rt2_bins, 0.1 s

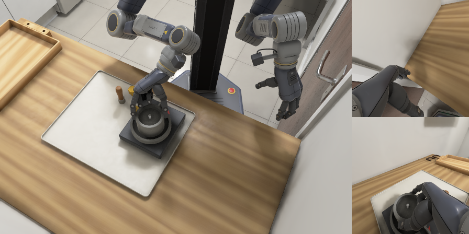R 534 -240 101, 61 6 -79, 9 -100 0, 53, tips 17 0 125, 16 92 126, 6 45 62, -10 43 56, -22 42 51. L 488 121 113, -16 -18 -97, -82 -52 23, 96, tips 15 11 123, 21 -104 125, 4 -104 126, -13 -105 122, -28 -103 103. Base. Camera 965 -160 834, -50 0 -87, -1 100 1

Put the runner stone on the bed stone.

0 128 128 128 128 128 128 132 128 117 127 128 138 127 128 128 128 128 128 128 128 128 128 128 128 128 128 128 128 0 128 128 128 128 128 128 128 128 128 128 128 128 128 128 128 128 128 128
